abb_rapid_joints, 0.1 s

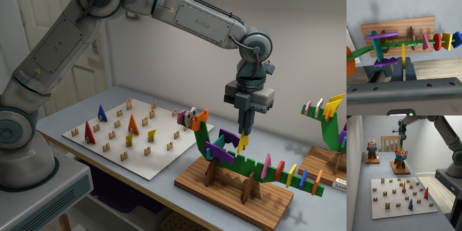R joints 41 38 -22 78 15 67 -60, 401 -479 240, 0 1 -100, -8 -100 -1, 5. Torso joints 520. Base. Camera -261 -702 653, 73 49 -48, 55 -83 -2
MoveAbsJ [40.7,37.9,-22.2,78.4,14.9,66.8,-59.9], vmax, fine, tool0;
g_MoveTo 5.0;
Set_torso [519.7];
Set_base [0.0,0.0,0.0];

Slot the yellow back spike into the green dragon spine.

MoveAbsJ [41.4,40.5,-21.2,77.7,15.5,64.4,-61.2], vmax, fine, tool0;
g_MoveTo 0.0;
Set_base [-0.1,0.0,0.0];
